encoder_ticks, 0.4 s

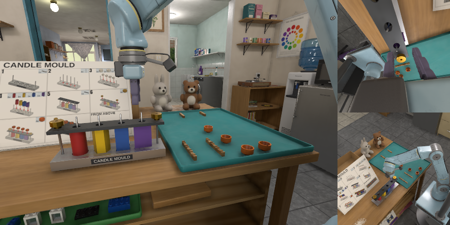R joints -33 16 11 97 -25 79 -58, 403 306 157, -1 0 -100, 99 -17 -1, 37. Torso joints 350. Base. Camera -26 321 232, 94 -23 -25, -24 -97 -1
1673,2229,2172,3156,1759,2952,1384,37,350,0,0,2048

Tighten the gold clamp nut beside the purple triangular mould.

1755,2203,2232,3207,1755,2927,967,37,350,0,0,2048
